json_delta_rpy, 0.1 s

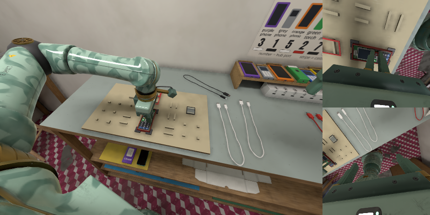R 471 -189 297, 0 0 -100, 0 -100 0, 110. L 423 225 44, 1 -1 -100, -96 -27 0, 12. Base. Head 28 47. Camera 172 38 438, 60 32 -73, 47 -88 0

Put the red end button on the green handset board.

{"left": {"position": {"x": 0.4, "y": 0.0, "z": -1.6}, "grip": 0.09}}
